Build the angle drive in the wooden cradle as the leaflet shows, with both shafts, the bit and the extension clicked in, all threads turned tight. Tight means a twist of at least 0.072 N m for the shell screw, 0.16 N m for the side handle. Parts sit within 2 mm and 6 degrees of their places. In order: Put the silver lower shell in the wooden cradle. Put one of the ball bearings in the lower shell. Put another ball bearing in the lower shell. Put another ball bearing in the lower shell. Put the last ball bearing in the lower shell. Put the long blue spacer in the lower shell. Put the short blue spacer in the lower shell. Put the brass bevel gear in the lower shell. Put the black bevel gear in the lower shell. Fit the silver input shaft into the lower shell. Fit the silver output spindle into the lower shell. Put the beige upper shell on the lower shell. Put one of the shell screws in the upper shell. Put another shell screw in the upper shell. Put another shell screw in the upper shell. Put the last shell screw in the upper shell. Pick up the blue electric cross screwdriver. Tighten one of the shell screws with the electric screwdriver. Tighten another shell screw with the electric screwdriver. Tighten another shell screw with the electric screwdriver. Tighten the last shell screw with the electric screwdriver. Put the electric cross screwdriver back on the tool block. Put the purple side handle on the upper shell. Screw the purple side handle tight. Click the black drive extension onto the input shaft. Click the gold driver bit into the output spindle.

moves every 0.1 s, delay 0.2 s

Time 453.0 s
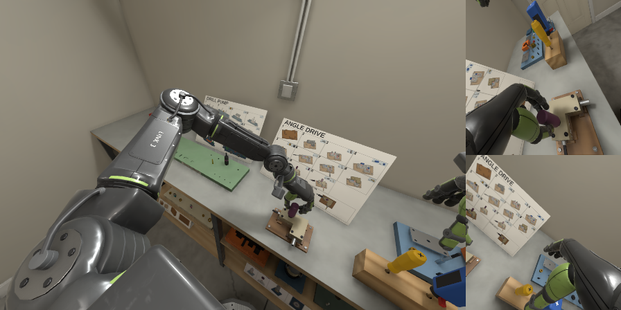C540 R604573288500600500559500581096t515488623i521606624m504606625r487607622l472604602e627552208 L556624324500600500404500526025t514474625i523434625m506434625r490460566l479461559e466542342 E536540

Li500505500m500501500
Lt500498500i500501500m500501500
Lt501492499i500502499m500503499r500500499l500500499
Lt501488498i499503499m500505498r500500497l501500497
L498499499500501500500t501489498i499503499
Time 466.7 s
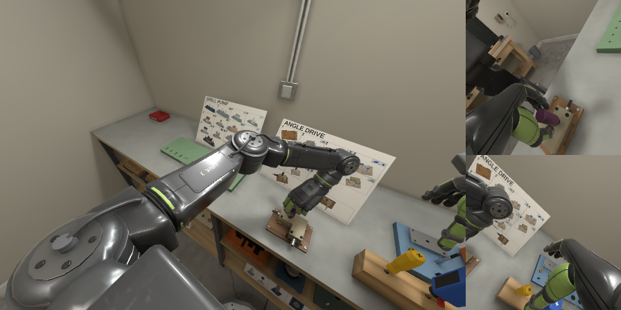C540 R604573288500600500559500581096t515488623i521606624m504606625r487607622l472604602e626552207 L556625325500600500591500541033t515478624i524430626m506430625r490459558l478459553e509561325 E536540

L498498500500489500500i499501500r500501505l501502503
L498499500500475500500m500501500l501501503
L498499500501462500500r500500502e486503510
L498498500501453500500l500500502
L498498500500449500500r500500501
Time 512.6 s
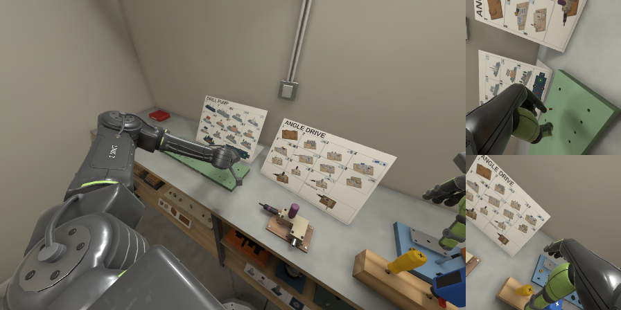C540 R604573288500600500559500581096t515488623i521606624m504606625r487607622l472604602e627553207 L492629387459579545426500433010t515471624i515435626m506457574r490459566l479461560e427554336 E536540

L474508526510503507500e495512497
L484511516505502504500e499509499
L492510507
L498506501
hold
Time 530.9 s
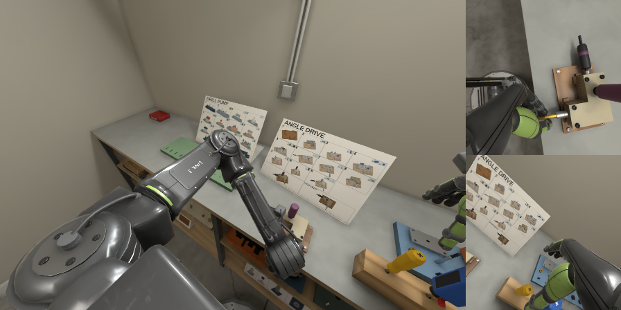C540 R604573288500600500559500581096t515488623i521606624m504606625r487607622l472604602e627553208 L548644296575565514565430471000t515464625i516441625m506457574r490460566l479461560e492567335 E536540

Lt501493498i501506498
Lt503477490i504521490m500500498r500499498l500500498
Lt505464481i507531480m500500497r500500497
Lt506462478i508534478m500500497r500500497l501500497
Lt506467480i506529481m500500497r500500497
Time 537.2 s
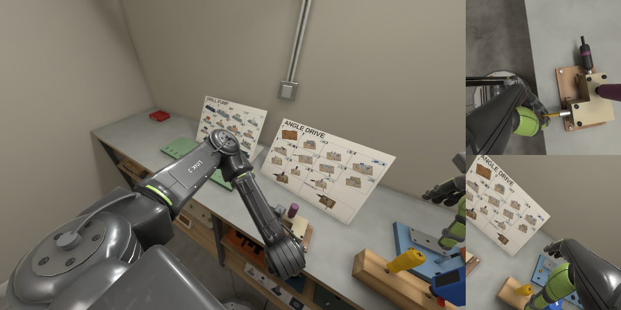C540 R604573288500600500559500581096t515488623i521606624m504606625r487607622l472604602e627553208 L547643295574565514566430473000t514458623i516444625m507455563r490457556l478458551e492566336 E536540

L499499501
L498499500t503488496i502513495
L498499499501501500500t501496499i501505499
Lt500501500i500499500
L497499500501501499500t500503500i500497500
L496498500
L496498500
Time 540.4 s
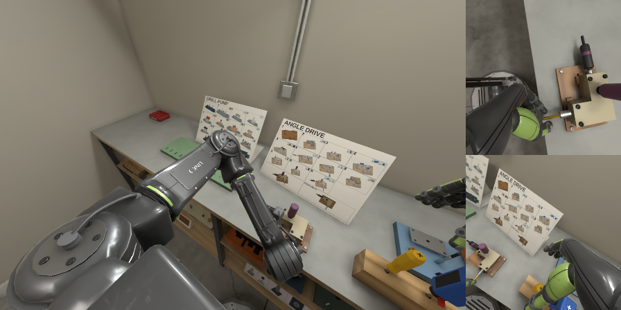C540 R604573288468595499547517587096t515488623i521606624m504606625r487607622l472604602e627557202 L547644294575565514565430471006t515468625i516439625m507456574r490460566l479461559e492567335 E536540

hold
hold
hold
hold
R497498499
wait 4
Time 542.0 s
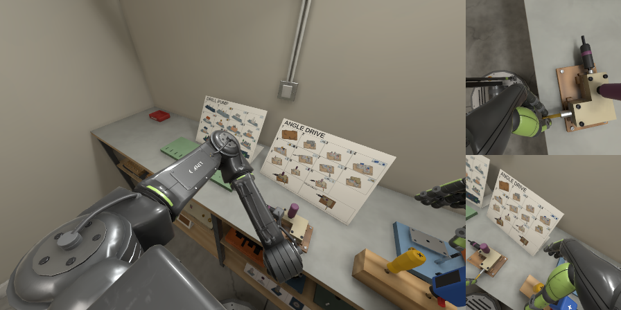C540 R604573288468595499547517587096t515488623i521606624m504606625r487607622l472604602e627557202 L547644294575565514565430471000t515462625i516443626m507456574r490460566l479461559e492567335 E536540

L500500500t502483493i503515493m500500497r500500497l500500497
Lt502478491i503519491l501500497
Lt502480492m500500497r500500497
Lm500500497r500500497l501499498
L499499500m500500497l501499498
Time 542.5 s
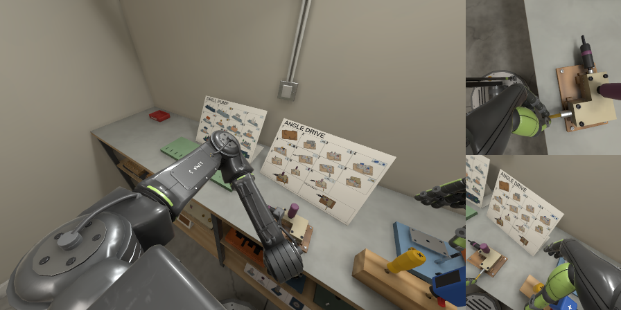C540 R604573288468595499547517587096t515488623i521606624m504606625r487607622l472604602e627557202 L547644294575565514566430471000t515460624i518446625m507456571r490460563l479461557e492567335 E536540

Lt503482492m500500497r500500497l500500498
Lt502486495i500515494l500500499
Lt501495498i500505498m500500501r500500501
Lt500501500i501499500l500500501
Lt500503500i501497500
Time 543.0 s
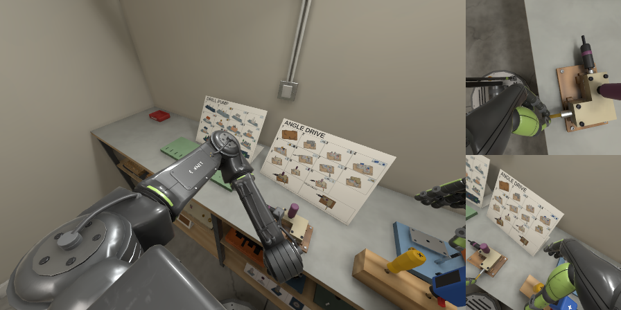C540 R604573288468595499546517587096t515488623i521606624m504606625r487607622l472604602e627557202 L547644294575565514566430471000t516459624i518446626m507456567r490460559l479460554e492567335 E536540

Lt500505500i500496500
Lt500507500i499494500m500500503r500500502l500500502
Li498495500m500501504
Lt500503500i497498500m500500504r500500502
Lm500500503r500500502l500500502
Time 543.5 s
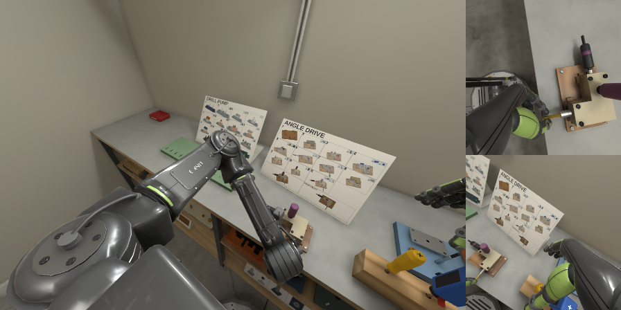C540 R604573288468595499547517587096t515488623i521606624m504606625r487607622l472604602e627557202 L547644294575565514565430471003t515466624i518440626m507456570r491460562l479460556e492567335 E536540

Li499500500
Lr500500502l500500502
L500499501
L501500502
L502500503
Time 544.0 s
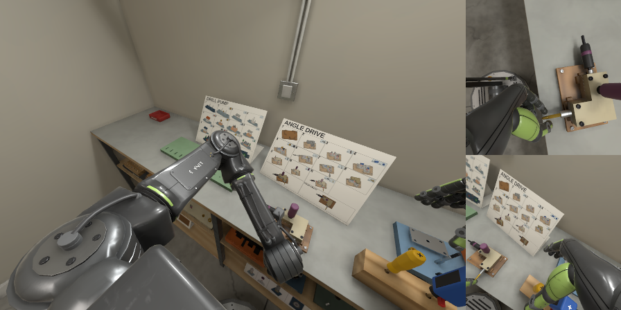C540 R604573288468595499546517587096t515488623i521606624m504606625r487607622l472604602e627557202 L547644294575565514565430471005t515468624i516439626m507456574r491460565l478461559e492567335 E536540

L502500503
L501500502
hold
hold
hold
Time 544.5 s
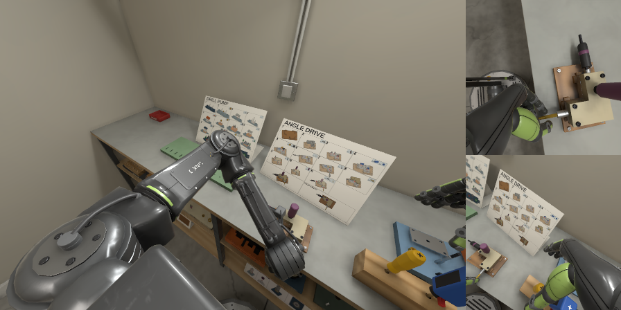C540 R604573288468595499547517587096t515488623i521606624m504606625r487607622l472604602e627557202 L548644295575565514565430471005t515468624i516439626m507456574r491460565l478461559e492567335 E536540

hold
L498498500t500496500i500506500
hold
Li501506500
Lt500497500i501506499
Lt499496500i500502499
Lt500497499i500505498
Lt501493497i502509497m500500498r499500498l501500499
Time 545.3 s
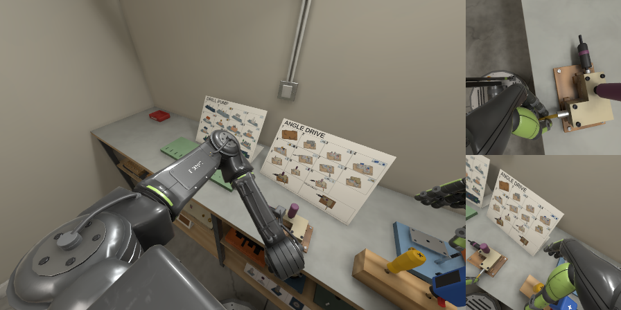C540 R604573288468595499547517587096t515488623i521606624m504606625r487607622l472604602e627557202 L548644296575565514565430471000t515465624i516445626m507456574r491460565l478461559e492567335 E536540

Lt502489496i503514495m500500497r500500497l501500497
Lt501488496i502513495m500500497r500500497
Lm500500497r500500497l501500498
Lm500500497r500500497l500500498
Lt502488496m500500497r500500497l500500498
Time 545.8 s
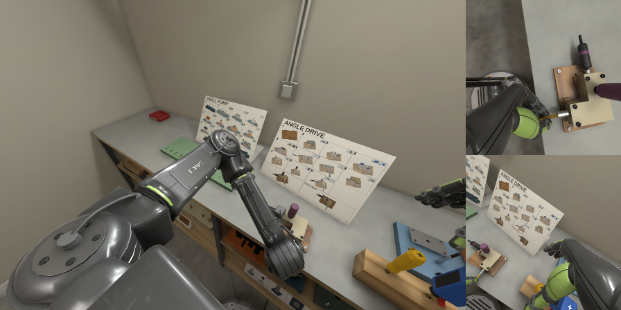C540 R604573288468595499547517587096t515488623i521606624m504606625r487607622l472604602e627557202 L548644296575565514565430471000t515463624i517446625m507456571r490460563l479460557e492567335 E536540

hold
Lt503485495i503514495m500500497r500499497l500499498
Lt504476490i505523489m500500497
L498499501t504472487i505526486m500500497l500499498
L498498501501501499500t504472487i505527486m500499498r499499499
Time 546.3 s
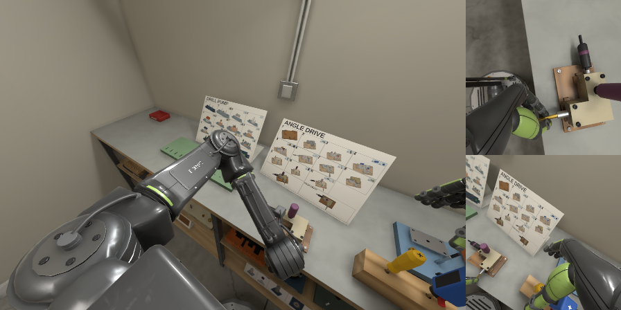C540 R604573288468595499546517587096t515488623i521606624m504606625r487607622l472604602e627557202 L548644296575565514565430471000t515463624i517447625m507456567r491460559l479460554e492567335 E536540

L497498501m500499498l500499499
L498499500501501500500r500499499l500499499
Lr500499499
hold
hold
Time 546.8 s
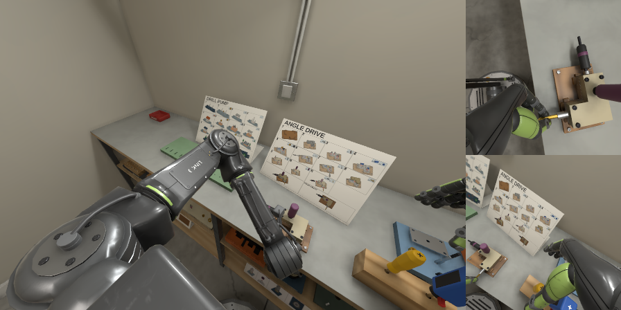C540 R604573288468595499547517587096t515488623i521606624m504606625r487607622l472604602e627557202 L547644296576564513565430470000t515462624i517448625m507455563r490458557l478458551e491567335 E536540

hold
L499499501499499500500
L500498502
L501498503498498501500
L501498503498497501500
L502498504498496501500
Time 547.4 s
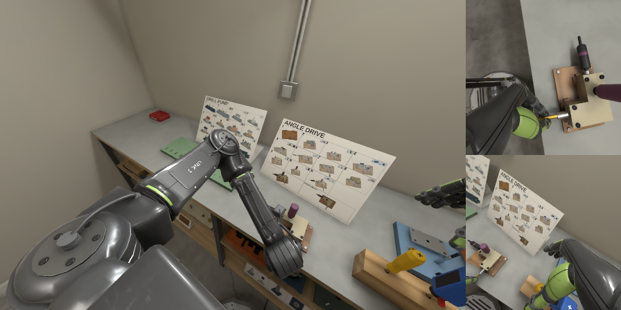C540 R604573288468595499547517587096t515488623i521606624m504606625r487607622l472604602e627557202 L548644296575565513565430471000t514462624i516448625m507455563r490458556l478458551e491566336 E536540

L503498505498496502500t507473487r500499500
L503498506498496502500
L504498506498497501500
L503499505499498500500
Lt511475489i506528485
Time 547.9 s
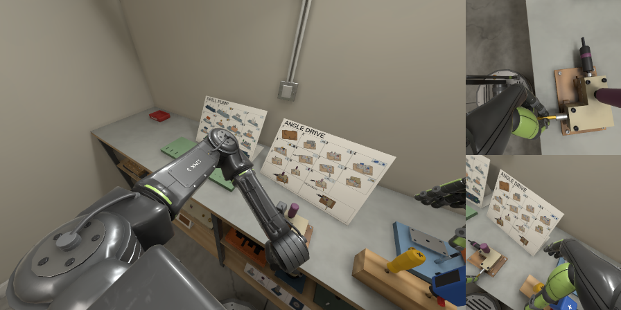C540 R604573288468595499547517587096t515488623i521606624m504606625r487607622l472604602e627557202 L548644297572568515570432478000t512461623i516447626m507455563r490457556l478458551e491566336 E536540

hold
hold
L503498504499498500500
L503498504498497501500
L504498504498496501500t513475488
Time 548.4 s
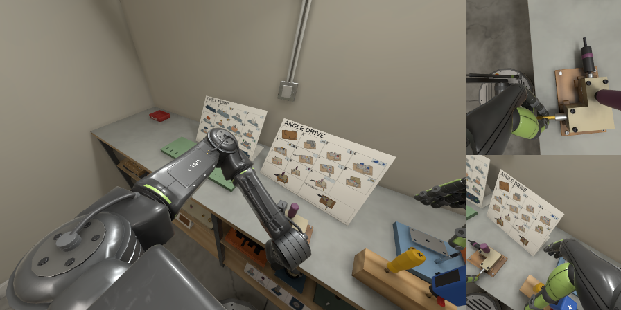C540 R604573288468595499546517587096t515488623i521606624m504606625r487607622l472604602e627557202 L549644298571569514571432481000t511460623i516447626m507455563r490457556l478458551e491566336 E536540

L504498504499496501500
L504498505499497501500
L503498505499498501500
L503498505
hold
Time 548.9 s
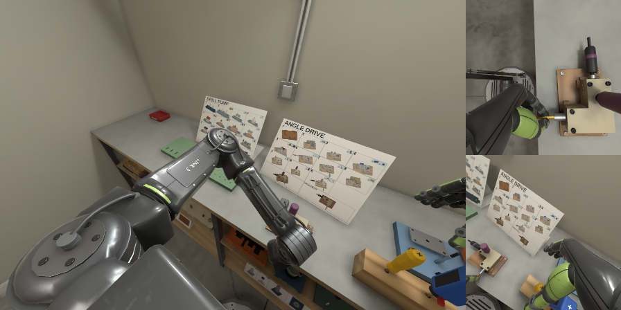C540 R604573288468595499546517587096t515488623i521606624m504606625r487607622l472604602e627557202 L549644298568572515574433487000t511460623i516446626m507455563r490457556l478458551e491566336 E536540

hold
L503498506
L503498507t514475488
L503498507501499499500
L503499506
L503498506500499500500
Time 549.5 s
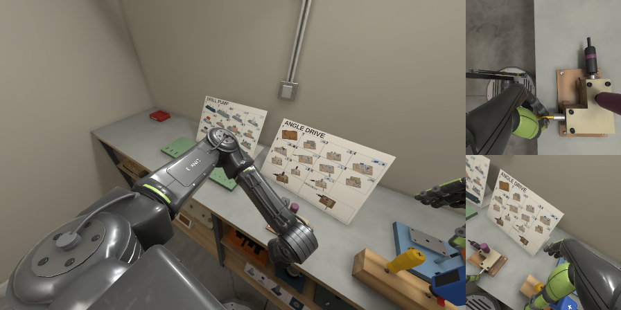C540 R604573288468595499546517587096t515488623i521606624m504606625r487607622l472604602e627557202 L550643299567572515574434488000t512460623i516446626m507455563r490457556l478458551e491565336 E536540

L503498506500498500500
hold
L503499506
Lt514475488i506528486
hold
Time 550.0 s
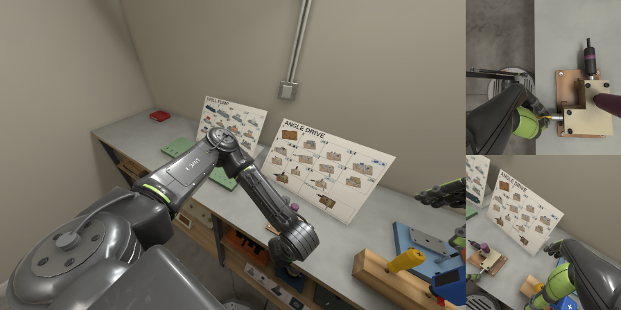C540 R604573288468595499547517587096t515488623i521606624m504606625r487607622l472604602e627557203 L550643299566573515575434490000t512460623i516446626m507455563r490457556l478458551e491565337 E536540

L502499506501500499500
L501499505503502498500
L500499503504503497500
L499500501505504496500
L498500501505505496500
L497500500505505497500
L497500499504504497500
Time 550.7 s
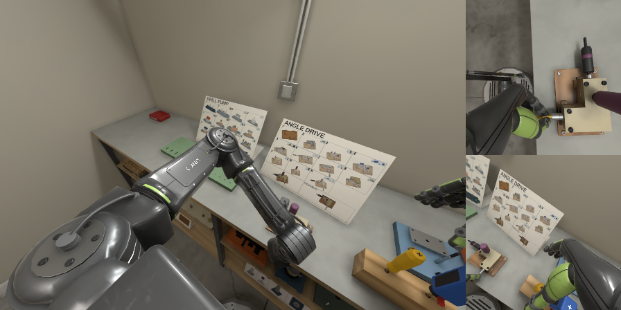C540 R604573288468595499546517587096t515488623i521606624m504606625r487607622l472604602e627557202 L550644298570570515571432482000t515460623i516446626m507455563r490457556l478458551e491566336 E536540

L497500499503503497500
L497500499502502498500
R498498500
Lt508475488i506528485
hold
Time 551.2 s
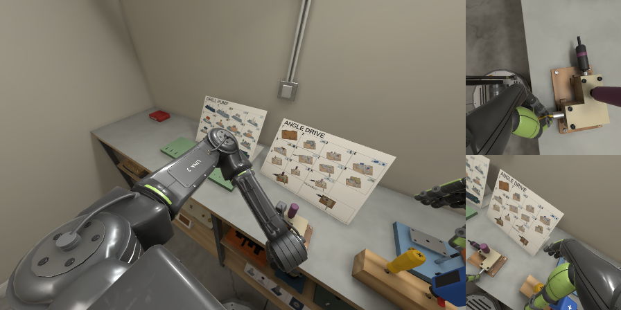C540 R604573288468595499547517587096t515488623i521606624m504606625r487607622l472604602e627557202 L549644298574566514567430475000t518461623i516446626m507455563r490457556l478458551e490566336 E536540

hold
L497499499501501500500
L497499498502502499500
L497500498502502499500
L497500498502502499500t505475488
hold
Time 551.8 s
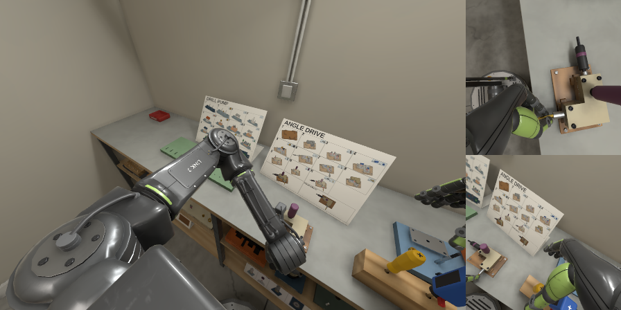C540 R604573288468595499547517587096t515488623i521606624m504606625r487607622l472604602e627557202 L549644297575565514566430472000t519461623i516447626m507455563r490457556l478458551e491566336 E536540

hold
hold
Lt503478491i505525488
L498499500t502484494i504518492
Lt501494498i501506498
Lt500501500i500499500
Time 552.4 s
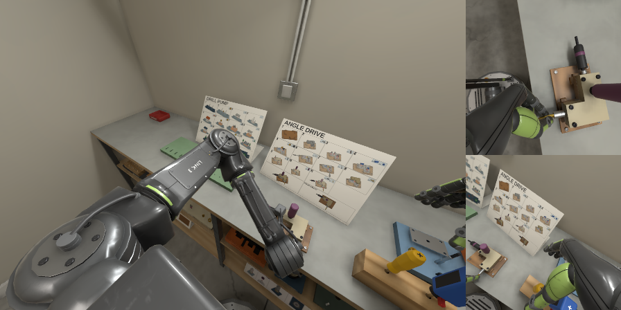C540 R603573288468595499546517587096t515488623i521606624m504606625r487607622l472604602e627557202 L548644297576564514565430469000t520462624i516447626m507455563r490457556l478458551e491566335 E536540

Lt501503500i500497500
L499499500t501504500i500496500
Lt498509500i499490499m500502503r500501502l501502502
Lt497506500m500503505r500502506l500501503
Lt496503501i499495500m500500506r500501504l500502506
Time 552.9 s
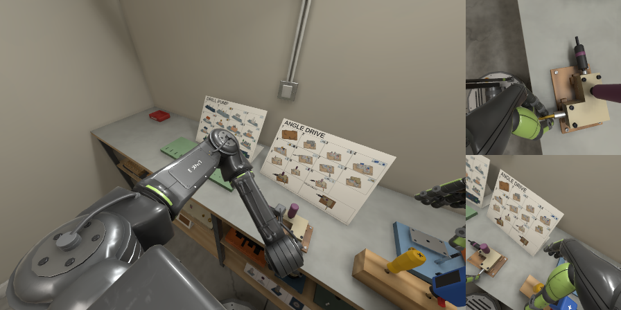C540 R604573288468595499547517587096t515488623i521606624m504606625r487607622l472604602e627557202 L548644297575564514565430470001t520465624i516443626m507455563r490457556l478458551e491566336 E536540

Lm500500504l500501504
Lr500500502l500500502
Lm499500502l501500502
Lm499500502r500500502
Lm500500502r500500502
L498498500t499500500m500500502r500500502l500500501
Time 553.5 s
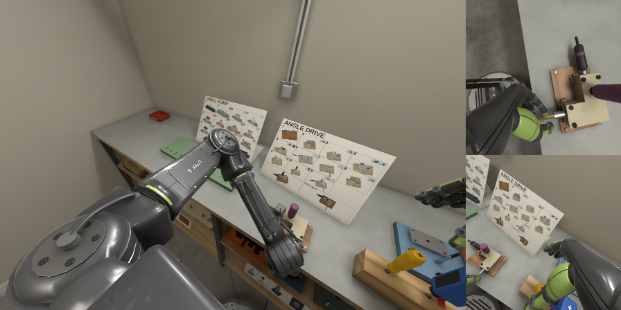C540 R604573288468595499547517587096t515488623i521606624m504606625r487607622l472604602e627557202 L548644297575564514565430470010t516471625i515435626m506457570r490459563l479460558e491566336 E536540

L496495501m500500502l500500501
L493491503t500505500i500495500r500501502
L490485505t500510500i500490500m500499502
L486479503
L485474491
L485471478
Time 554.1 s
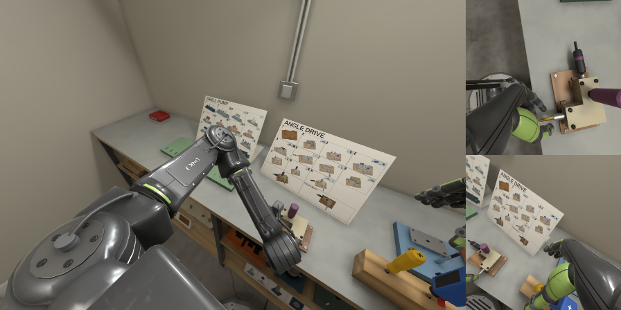C540 R604573288468595499547517587096t515488623i521606624m504606625r487607622l472604602e627557202 L546640298575564514565430470017t515476625i515431626m506457573r490460566l479461559e489563337 E536540

L486470474
L487473476
L490480484
L492487491
L495493496
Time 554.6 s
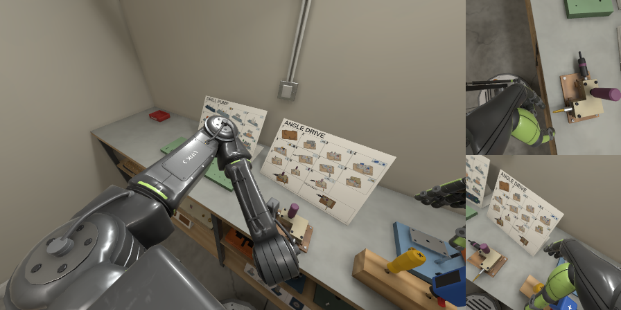C540 R604573288468595499546517587096t515488623i521606624m504606625r487607622l472604602e627557202 L539626289575564514565430470025t515481625i515425626m506456574r490460566l479461559e491556336 E536540

hold
L499499500
hold
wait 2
L499499499
hold
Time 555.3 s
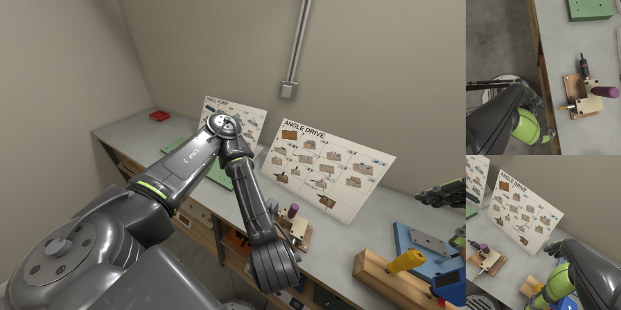C540 R604573288468595499547517587096t515488623i521606624m504606625r487607622l472604602e627557202 L537623287575564514565430470025t515481625i515425626m506456574r490460566l479461559e493555336 E536540

L499499499
hold
hold
hold
hold
hold
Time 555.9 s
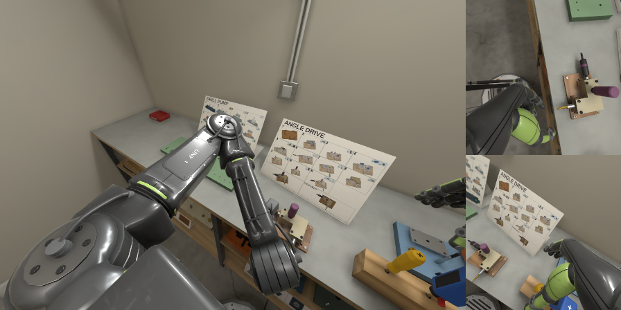C540 R604573288468595499547517587096t515488623i521606624m504606625r487607622l472604602e627557202 L537623287575564514565430470025t515481625i515425626m506456574r490460566l479461559e493555336 E536540

hold
hold
hold
hold
hold
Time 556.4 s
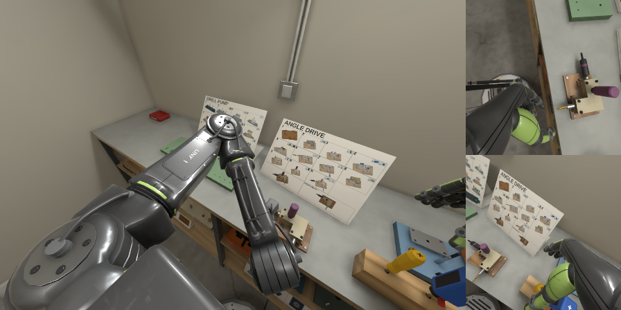C540 R604573288468595499547517587096t515488623i521606624m504606625r487607622l472604602e627557202 L537623287575564514565430470025t515481625i515425626m506456574r490460566l479461559e493555336 E536540

done
